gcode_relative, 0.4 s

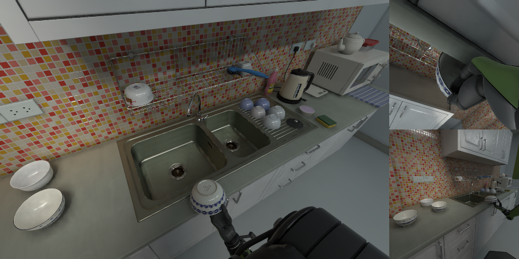R 297 -254 56, 26 1 96, 94 20 -26, 0, tips 16 40 124, 21 54 125, 5 54 124, -12 56 120. Base. Head -29 43. Camera 123 -40 702, 64 -35 -68, -48 -88 0

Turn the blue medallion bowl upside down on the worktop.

G91 G1 X1.0 Y-0.3 Z-15.6 A-1.2 B5.2 C-1.5 S0.0
